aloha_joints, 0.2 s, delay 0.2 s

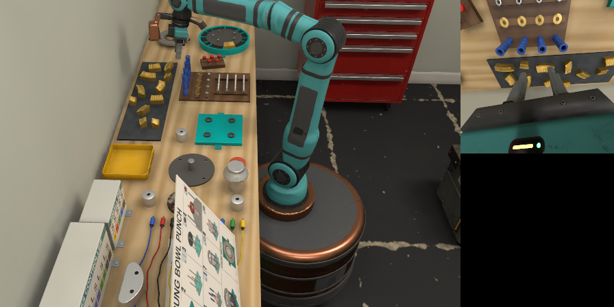R joints 13 -10 103 5 80 -40, 568 -101 166, 14 6 -99, -43 90 -1, 42. Camera -95 1352 1061, 22 -71 -67, -95 -30 1
[0.235, -0.180, 1.805, 0.090, 1.394, -0.693, 0.38]

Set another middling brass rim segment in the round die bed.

[0.004, -0.147, 1.853, 0.070, 1.286, -0.438, 0.38]
